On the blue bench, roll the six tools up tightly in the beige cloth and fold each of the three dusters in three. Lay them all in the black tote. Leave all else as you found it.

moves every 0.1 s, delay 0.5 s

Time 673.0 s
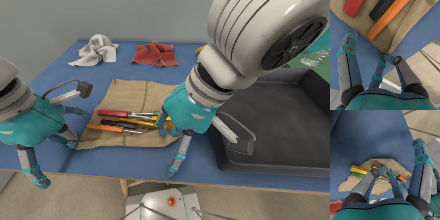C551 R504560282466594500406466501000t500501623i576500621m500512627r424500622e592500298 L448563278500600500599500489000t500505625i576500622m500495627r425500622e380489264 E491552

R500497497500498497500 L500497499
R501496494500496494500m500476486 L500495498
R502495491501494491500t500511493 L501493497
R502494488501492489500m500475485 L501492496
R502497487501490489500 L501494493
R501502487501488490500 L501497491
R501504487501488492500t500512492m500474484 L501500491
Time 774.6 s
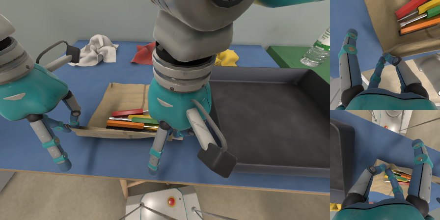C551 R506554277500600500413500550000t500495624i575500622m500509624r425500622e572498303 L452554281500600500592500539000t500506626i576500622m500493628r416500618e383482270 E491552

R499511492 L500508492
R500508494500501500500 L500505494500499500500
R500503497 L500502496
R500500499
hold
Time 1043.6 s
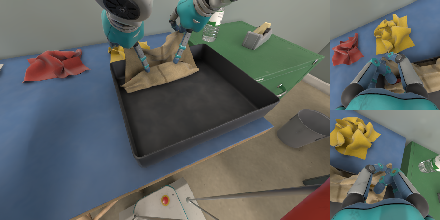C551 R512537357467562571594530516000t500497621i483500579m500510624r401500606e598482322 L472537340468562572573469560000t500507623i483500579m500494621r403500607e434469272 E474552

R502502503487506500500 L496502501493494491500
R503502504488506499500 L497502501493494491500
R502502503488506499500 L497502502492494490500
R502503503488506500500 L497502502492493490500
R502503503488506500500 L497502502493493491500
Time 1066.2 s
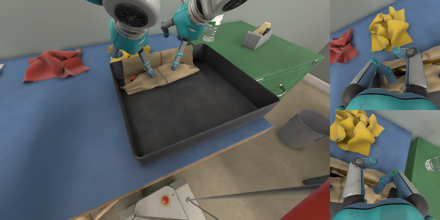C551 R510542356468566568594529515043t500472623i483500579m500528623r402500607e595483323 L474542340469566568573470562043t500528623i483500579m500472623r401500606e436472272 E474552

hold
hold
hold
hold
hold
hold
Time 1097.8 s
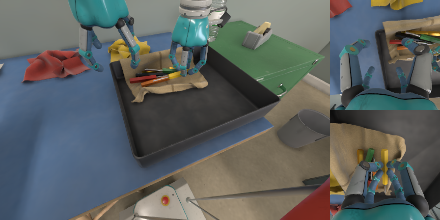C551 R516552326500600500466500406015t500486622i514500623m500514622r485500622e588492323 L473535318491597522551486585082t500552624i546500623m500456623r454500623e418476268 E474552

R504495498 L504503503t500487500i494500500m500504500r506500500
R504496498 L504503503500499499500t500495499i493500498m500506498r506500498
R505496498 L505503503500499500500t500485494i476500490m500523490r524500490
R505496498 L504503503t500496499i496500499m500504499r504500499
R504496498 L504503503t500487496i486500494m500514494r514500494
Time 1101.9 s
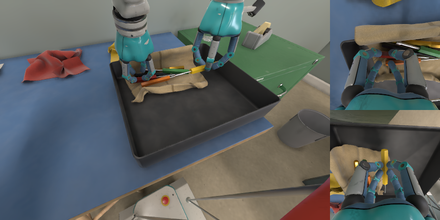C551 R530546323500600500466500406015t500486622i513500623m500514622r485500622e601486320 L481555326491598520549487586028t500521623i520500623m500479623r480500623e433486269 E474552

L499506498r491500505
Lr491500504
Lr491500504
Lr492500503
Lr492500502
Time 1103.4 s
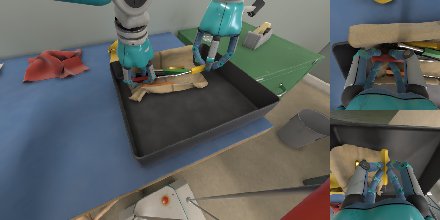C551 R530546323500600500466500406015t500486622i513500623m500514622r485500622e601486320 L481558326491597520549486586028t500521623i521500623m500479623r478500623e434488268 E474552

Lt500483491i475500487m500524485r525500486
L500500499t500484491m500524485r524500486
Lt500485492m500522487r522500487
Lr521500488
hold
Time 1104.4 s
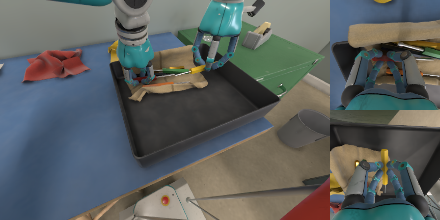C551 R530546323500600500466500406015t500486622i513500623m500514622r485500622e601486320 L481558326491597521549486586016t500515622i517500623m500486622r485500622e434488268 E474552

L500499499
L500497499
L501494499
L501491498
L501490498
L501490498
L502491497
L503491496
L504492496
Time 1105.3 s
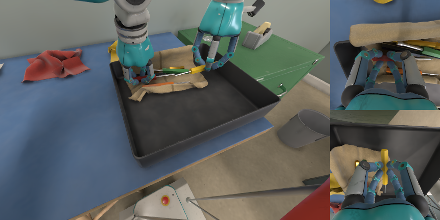C551 R530546323500600500466500406015t500486622i513500623m500514622r485500622e601486320 L481556326491598520549486586016t500515622i517500623m500486623r485500622e433487269 E474552

L503493497
L502494497
L501495498
hold
hold
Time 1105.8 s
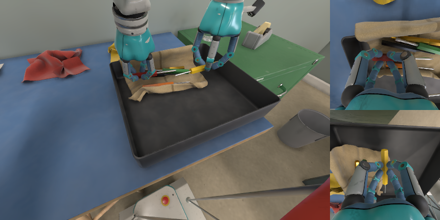C551 R530546323500600500466500406015t500486622i513500623m500514622r485500622e601486320 L482552324491597520549486586016t500515622i517500623m500486623r485500622e432485269 E474552

hold
R498499500 L499494497e495502498
R495501502 L496489494
R491502503 L493485491
R489503504 L492481489
R489504505 L488482487
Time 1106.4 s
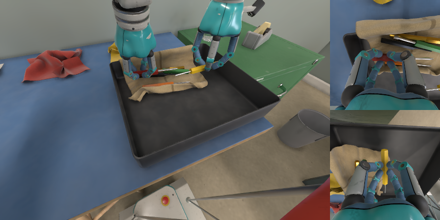C551 R530546323500600500466500406015t500486622i513500623m500514622r485500622e601486320 L482550324491598520549487586016t500515622i517500623m500486623r485500622e432484269 E474552

R489505505 L485486487
R489506504 L483489486
R490506504 L482490486
R491505504 L483491487
R491504503 L485493489
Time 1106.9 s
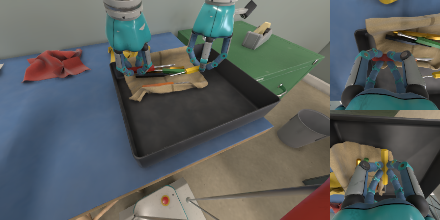C551 R526548325500600500466500406015t500486622i513500623m500514622r485500622e596488321 L479544320491597521549486586016t500515622i517500623m500486623r485500622e423481269 E474552

R494503502 L488495491
R496502502 L492496493
R498500501 L496497496
hold
hold
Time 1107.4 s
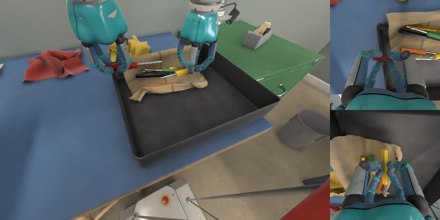C551 R520551328500600500466500406015t500486622i513500623m500514622r485500622e591491322 L470538313491597521549486586016t500515622i517500623m500486623r485500622e412479265 E474552

hold
R500500499
R499501500
R499502500
R498502500
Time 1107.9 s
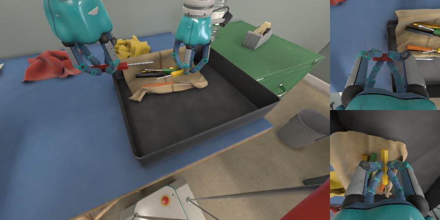C551 R518552329500600500466500406015t500486622i513500623m500514622r485500622e589492322 L466538311491597520549486586016t500515622i517500623m500486623r485500622e409479264 E474552

R498503500
R498503500
R498503500
R498504500
R499504500 L500498499
R500503499
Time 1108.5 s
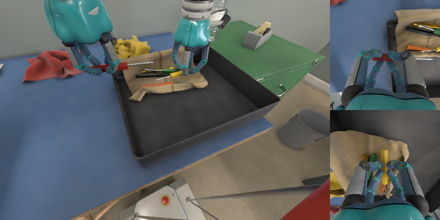C551 R518554330500600500466500406015t500486622i513500623m500514622r485500622e588493322 L466538311491597520549486586016t500515622i517500623m500486623r485500622e409479264 E474552

R500503499
R500504500
R500504500
R499503501
R499501503
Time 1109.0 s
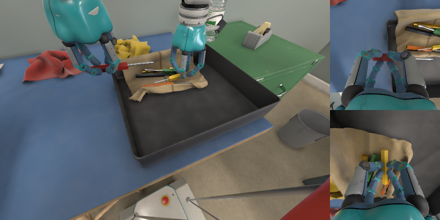C551 R517557330500600500466500406015t500486622i513500623m500514622r485500622e587494322 L466537311491597520549486586016t500515622i517500623m500486623r485500622e409479264 E474552

R499501504t500511494i482500489m500483490
R498500504
R498500504
R498500504
R498500504
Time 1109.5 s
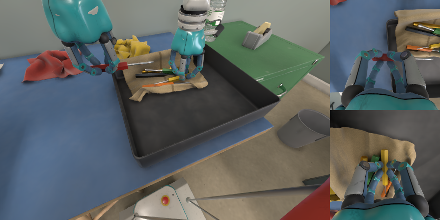C551 R516559331500600500466500406014t500486622i514500623m500514622r486500622e586495322 L466537311491597521549486586016t500515622i517500623m500486623r485500622e409479264 E474552

R498499504 Lr522500486
R498499504
hold
R499499501
hold
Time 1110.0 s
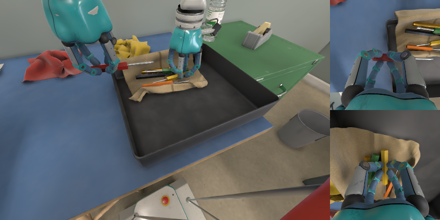C551 R515559333500600500466500406014t500486622i513500623m500514622r485500622e585495322 L466537311491597520549486586016t500515622i517500623m500486623r485500622e409479265 E474552

R500499500
hold
hold
hold
hold
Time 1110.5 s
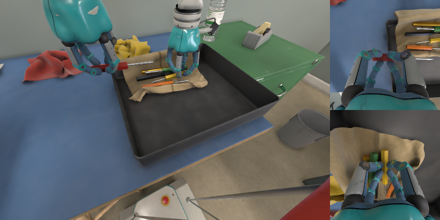C551 R514559335501600500466500406014t500486622i513500623m500514622r485500622e584495323 L466537311491597520549486586016t500515622i517500623m500486623r485500622e409479265 E474552

hold
hold
hold
hold
hold
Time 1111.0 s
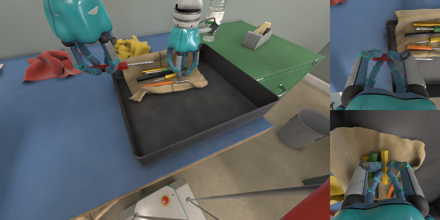C551 R514559335500600500466500406014t500486622i513500623m500514622r485500622e584495323 L466537311491597520549486586016t500515622i517500623m500486623r485500622e409479265 E474552

hold
hold
hold
hold
hold
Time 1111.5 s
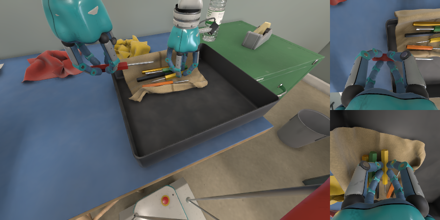C551 R514559335501600500466500406014t500486622i513500623m500514622r485500622e584495323 L466537311491597520549486586016t500515622i517500623m500486623r485500622e409479264 E474552

hold
hold
R500499499
R500499498
R500500497
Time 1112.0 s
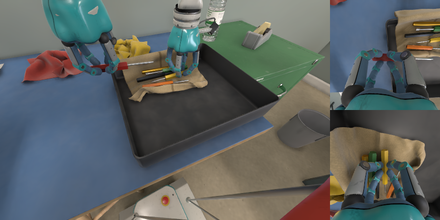C551 R514559335501600500466500406014t500486622i513500623m500514622r485500622e584495323 L466537311491597520549486586016t500515622i517500623m500486623r485500622e409479264 E474552

R500500497
hold
hold
hold
hold
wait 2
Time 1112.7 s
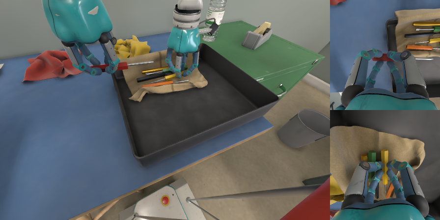C551 R514559334501600500466500406014t500486622i513500623m500514622r485500622e584495323 L466537311491597521549486586016t500515622i517500623m500486623r485500622e409479264 E474552

Rt500505497i491500495m500491495r509500495
Rt500501500i499500500m500499500r501500500
Rt500498500i502500500m500501500r498500500
Rt500497500i503500500m500503500r497500500
Rt500498500i502500500
Rm500502500
hold
Rt500499500i501500500
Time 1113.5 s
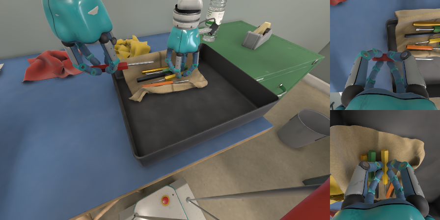C551 R514559334500600500466500406016t500486622i514500623m500515623r485500623e584495323 L466537311491597521549486586016t500515622i517500623m500486623r485500622e409479265 E474552

hold
hold
R501497499
R501495499
R500492500
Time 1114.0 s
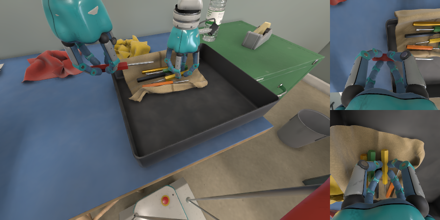C551 R514559334500600500466500406020t500484621i516500623m500517622r483500622e584495323 L466537311491597520549486586016t500515622i517500623m500486623r485500622e409479265 E474552

R500490499i502500500m500501500
R501490498t500499501m500502500
R501491496r499500501
R502494494t500498502
R503497492t500499501m500501501
R503499491r499500500
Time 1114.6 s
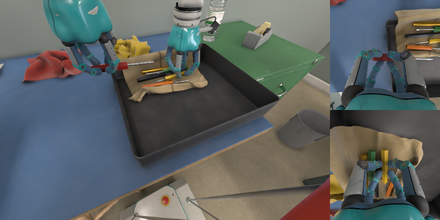C551 R514557334500600500466500406021t500483622i517500623m500517623r482500622e584494323 L466537311491597520549486586016t500515622i517500623m500486623r485500622e409479264 E474552

R503499490
R503499490
R503500491
R502503494
R501505496
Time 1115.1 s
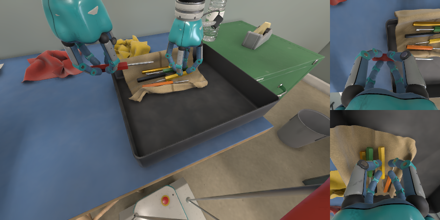C551 R515555331500600500466500406025t500481623i519500623m500519623r481500623e586493323 L466537311491597520549486586016t500515622i517500623m500486623r485500622e409479264 E474552

R500506498
R500507499
R500505499
R501503499
hold
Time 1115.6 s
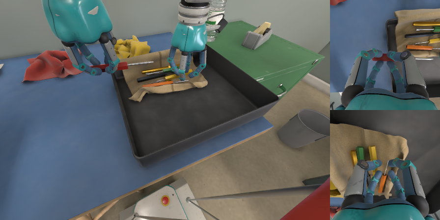C551 R516556327500600500466500406025t500481623i519500623m500519623r481500623e587494322 L466537311491597520549486586016t500515622i517500623m500486623r485500622e409479264 E474552

R500499500
hold
hold
hold
hold
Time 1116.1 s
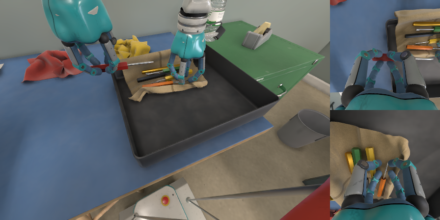C551 R516559327500600500466500406025t500481623i519500623m500519623r481500623e587496321 L466537311491597520549486586016t500515622i517500623m500486623r485500622e409479264 E474552

R500499501
R499499502
R498498503
R498498503
R499499503
R499499503
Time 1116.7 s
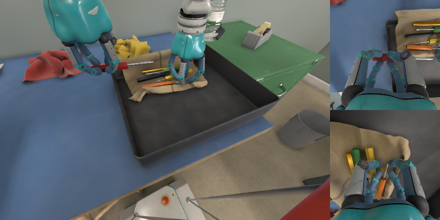C551 R516559327500600500466500406025t500481623i519500623m500519623r481500623e587496322 L466537311491597520549486586016t500515622i517500623m500486623r485500622e409479264 E474552

R498499503
R498499503
R499499502
R499498501
R499498501
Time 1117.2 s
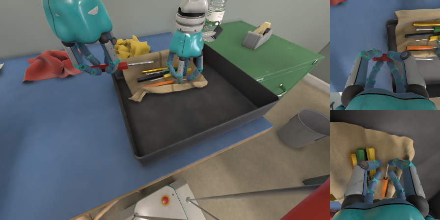C551 R515559330500600500466500406025t500481623i519500623m500519623r481500623e586496322 L466537311491597520549486586016t500515622i517500623m500486623r485500622e409479264 E474552

Rr499500501
hold
hold
hold
hold
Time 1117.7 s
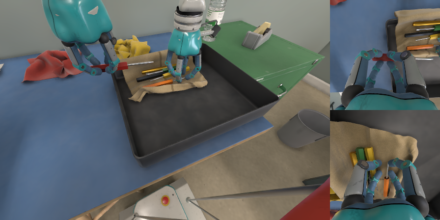C551 R514559331500600500466500406025t500481623i519500623m500519623r482500623e585496322 L466537311491597520549486586016t500515622i517500623m500486623r485500622e409479265 E474552

Lt500486493i478500488r523500485
Rr499500500
R501498499t500496500i505500501m500504500r494500500
R501495498r493500500
R500491497r493500500
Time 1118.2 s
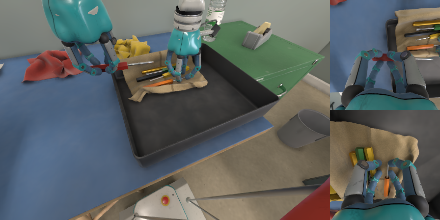C551 R514559331500600500466500406025t500481623i519500623m500519623r481500623e585496322 L466537311491597520549486586016t500515622i517500623m500486623r485500622e409479264 E474552

R498488496i502500500r496500500
R496487495r499500500
R494488494r502500500
R491490494
R489493493
